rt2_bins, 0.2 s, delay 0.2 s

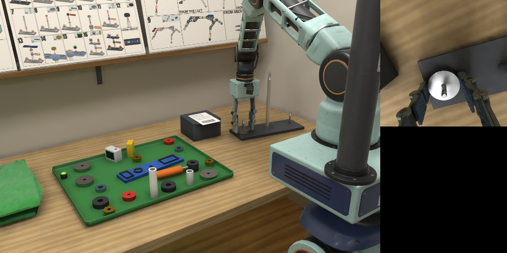R 587 -172 40, 1 0 -100, -20 -98 0, 53. Base. Camera -451 705 568, 79 -49 -36, -53 -85 -2

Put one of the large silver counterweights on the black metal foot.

0 128 128 128 128 128 128 174 128 128 128
